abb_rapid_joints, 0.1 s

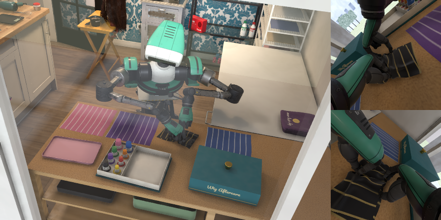R joints 118 35 -94 96 98 -52 2, 582 17 819, -3 4 -100, 50 87 2, 44, tips 15 17 125, 24 77 126, 6 76 125, -10 40 66, -21 39 60. L joints 95 49 -69 132 53 -85 62, 501 62 819, 5 -2 -100, -96 29 -6, 0, tips 15 -42 125, 27 -48 125, 5 -49 126, -10 -43 56, -22 -42 51. Torso joints 88. Base. Camera 1880 -330 1993, -79 17 -59, 16 99 7
T_ROB_R: MoveAbsJ [117.9,34.7,-93.5,96.2,97.8,-51.6,1.6], vmax, fine, tool0;
T_ROB_R: g_MoveTo 44.2;
T_ROB_R: Set_thumb [15.1,17.3,124.8];
T_ROB_R: Set_index [23.6,76.5,125.7];
T_ROB_R: Set_middle [6.3,76.4,125.3];
T_ROB_R: Set_ring [-9.8,39.9,66.1];
T_ROB_R: Set_little [-21.2,39.2,59.9];
T_ROB_L: MoveAbsJ [95.3,48.5,-69.1,132.2,52.6,-84.8,62.1], vmax, fine, tool0;
T_ROB_L: g_MoveTo 0.0;
T_ROB_L: Set_thumb [14.8,-42.4,125.5];
T_ROB_L: Set_index [26.7,-47.9,125.0];
T_ROB_L: Set_middle [5.0,-49.0,126.1];
T_ROB_L: Set_ring [-9.9,-43.1,56.0];
T_ROB_L: Set_little [-21.8,-41.8,50.6];
Set_torso [87.5];
Set_base [0.0,0.0,0.0];

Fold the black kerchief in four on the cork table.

T_ROB_R: MoveAbsJ [118.5,34.7,-94.6,96.2,98.3,-50.9,1.5], vmax, fine, tool0;
T_ROB_R: Set_thumb [15.0,17.4,124.8];
T_ROB_R: Set_middle [6.3,76.5,125.2];
T_ROB_R: Set_ring [-9.8,39.8,66.1];
T_ROB_R: Set_little [-20.9,39.2,60.0];
T_ROB_L: MoveAbsJ [95.3,48.5,-69.0,132.2,52.7,-84.9,62.1], vmax, fine, tool0;
T_ROB_L: Set_thumb [18.0,-70.3,113.7];
T_ROB_L: Set_index [20.1,-35.9,119.5];
T_ROB_L: Set_middle [5.0,-35.6,118.5];
T_ROB_L: Set_ring [-10.1,-42.7,55.7];
T_ROB_L: Set_little [-21.4,-41.8,50.5];
